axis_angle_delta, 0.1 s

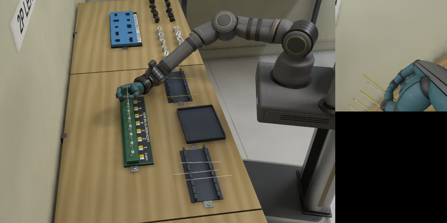R 602 286 914, -28 95 17, 96 29 -3, 0, tips 15 33 90, 16 42 91, 6 37 54. Base. Camera 323 1222 1647, 12 -77 -63, -99 -16 0

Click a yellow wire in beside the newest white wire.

position: 0.0 0.0 -0.4; thumb: 0.2 1.4 -0.8; index: 0.3 -1.3 -1.1; middle: 0.0 0.0 0.0
base: 0.0 0.0 0.0
